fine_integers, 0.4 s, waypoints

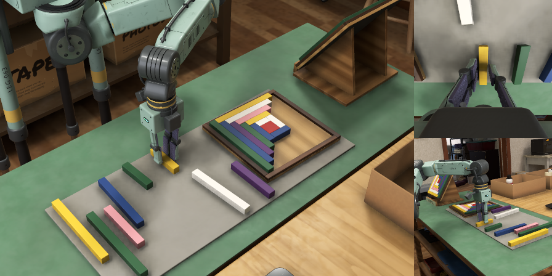R 588 15 837, 0 0 -100, -1 -100 0, 24. Base. Camera 1419 -580 1769, -57 50 -66, 66 75 0
58832,1461,83694,31385,-208,-57,2414,0,0,0

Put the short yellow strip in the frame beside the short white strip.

58839,1476,83709,31452,-194,32,1318,-4,-3,-1
